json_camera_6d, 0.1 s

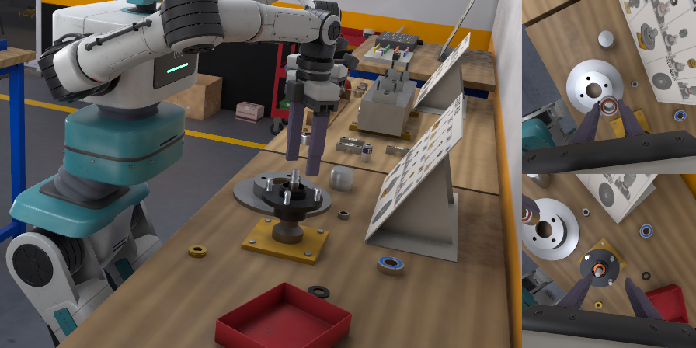R 80 -24 1351, -10 93 34, 40 35 -84, 76. L 106 -94 1571, -10 94 34, 85 26 -46, 43. Base. Camera 625, 10 -93 -35
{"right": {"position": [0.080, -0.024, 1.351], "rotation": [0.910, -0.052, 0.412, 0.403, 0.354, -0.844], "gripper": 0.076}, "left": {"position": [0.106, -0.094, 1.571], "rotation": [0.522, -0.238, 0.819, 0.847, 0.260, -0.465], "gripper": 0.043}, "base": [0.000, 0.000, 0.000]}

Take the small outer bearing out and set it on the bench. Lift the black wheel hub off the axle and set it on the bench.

{"right": {"position": [0.071, -0.012, 1.385], "rotation": [0.879, -0.076, 0.470, 0.465, 0.349, -0.813], "gripper": 0.076}, "left": {"position": [0.115, -0.097, 1.625], "rotation": [0.523, -0.243, 0.817, 0.846, 0.264, -0.463], "gripper": 0.029}, "base": [0.000, 0.000, 0.000]}
